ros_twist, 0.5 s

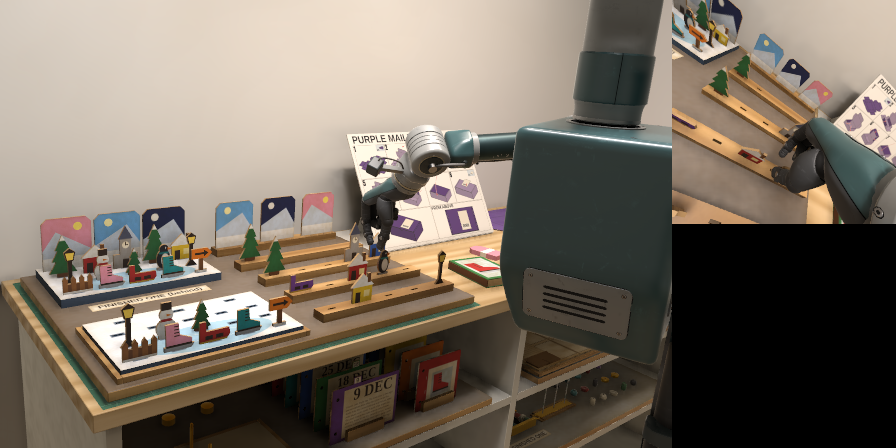R 500 -341 911, 1 0 -100, 92 -39 0, 7, tips 16 31 125, 16 63 126, 6 44 74, -10 40 66, -22 39 59. Base. Camera -88 752 1280, 51 -82 -27, -84 -54 6

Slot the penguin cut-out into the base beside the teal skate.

twist: {linear: {x: -0.010, y: -0.052, z: -0.015}, angular: {x: 0.01, y: 0.00, z: 0.00}}
gripper: {position: 0.007}
thumb: {thumb_x: 0.000, thumb_y: 0.000, thumb_z: 0.000}
index: {index_x: 0.000, index_y: 0.000, index_z: 0.000}
middle: {middle_x: 0.000, middle_y: 0.000, middle_z: 0.000}
ring: {ring_x: 0.000, ring_y: 0.000, ring_z: 0.000}
little: {little_x: 0.000, little_y: 0.000, little_z: 0.000}
cmd_vel: {linear: {x: 0.000, y: 0.000}, angular: {z: 0.000}}
